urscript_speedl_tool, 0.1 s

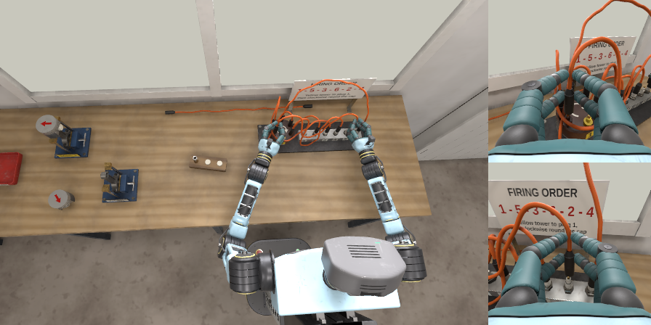R 511 1145 559, -16 4 99, 99 -2 17, 3, tips 18 -10 132, 19 9 132, -19 12 131, -19 -14 131. L 156 1099 518, 37 4 93, 93 0 -37, 3, tips 18 11 133, 19 -9 132, -19 -13 130, -19 13 131. Base. Camera 1306, 2 95 31, 100 -2 0

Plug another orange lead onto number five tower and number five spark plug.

speedl(in_tool([-0.004, -0.002, 0.005, 0.00, 0.00, 0.00]), a=5) # right
rq_move(255) # right
set_thumb([0.000, 0.000, 0.000]) # right
set_index([0.000, 0.000, 0.000]) # right
set_middle([0.000, 0.000, 0.000]) # right
set_ring([0.000, 0.000, 0.000]) # right
speedl(in_tool([-0.001, 0.000, 0.007, 0.00, 0.00, 0.00]), a=5) # left
rq_move(255) # left
set_thumb([0.000, 0.000, 0.000]) # left
set_index([0.000, 0.000, 0.000]) # left
set_middle([0.000, 0.000, 0.000]) # left
set_ring([0.000, 0.000, 0.000]) # left
set_base([0.000, 0.000, 0.00])
